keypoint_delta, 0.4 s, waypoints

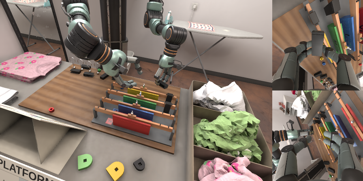R 18 316 455, 67 69 29, -52 71 -48, 32, tips 0 -25 145, 12 24 146, -12 24 146. L 152 432 590, -14 98 -13, -72 -19 -67, 17, tips 0 17 144, 12 -17 146, -12 -17 146. Base. Camera 1397, 4 64 76, 100 -6 0

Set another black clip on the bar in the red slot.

R500500500498504498503497502t500499500i500500500m500500500 L483487474463481487452482440t500479490i500518493m500519492 B500500500
